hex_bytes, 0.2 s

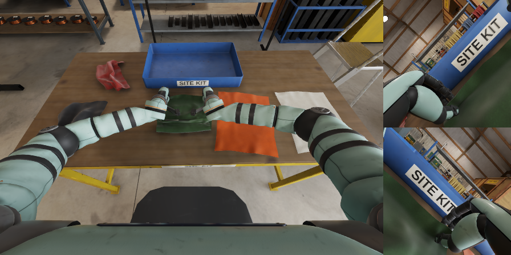R 65 538 495, -5 89 45, 1 -45 89, 7, tips 13 30 104, 19 49 105, 3 49 105. L -118 540 495, 1 89 45, 1 45 -89, 7, tips 13 -30 104, 18 -50 106, 3 -50 106. Base. Head 0 55. Camera 557, 0 86 52, 100 0 0

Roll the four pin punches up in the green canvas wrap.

8008008008008008009AC7FB7EB7FF7F48217F37FE8217FB7FC8077F78008008009C180481C8008017E87F68157CA7FA800800800800800
